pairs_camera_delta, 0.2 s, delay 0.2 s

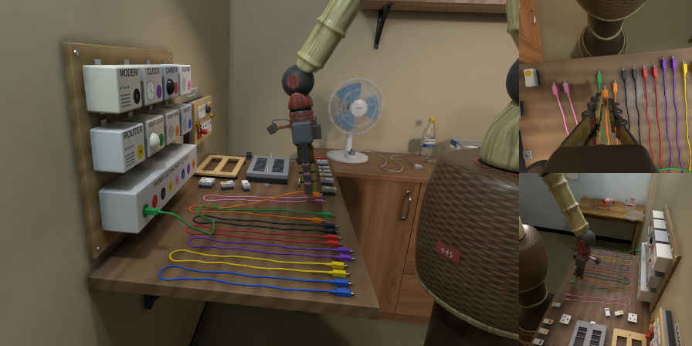R 133 36 933, 13 97 22, -17 24 -96, 11. Base. Camera 405, 4 -95 -31

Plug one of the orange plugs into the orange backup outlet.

position x=-41 y=-86 z=-13 rotation rx=+1.6 ry=-27.8 rz=-9.9 grip=-11 | base forward=+0 left=+0 turn_left=+0.0
